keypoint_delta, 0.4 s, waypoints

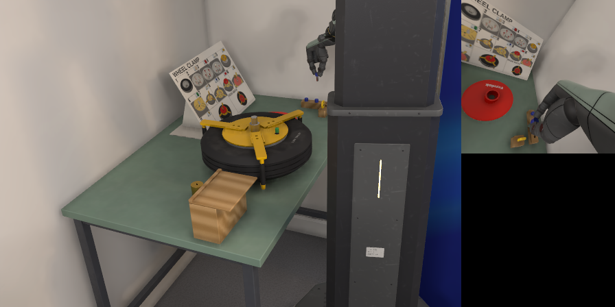R 281 706 1936, 0 100 1, -53 -1 85, 1, tips 19 42 148, 21 71 150, 8 54 75, -13 51 68. Base. Camera 1647, -4 47 88, 100 8 0

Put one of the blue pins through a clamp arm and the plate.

R447490415500500502502500492t503512497i502487496m500500500r500500500 B500500500
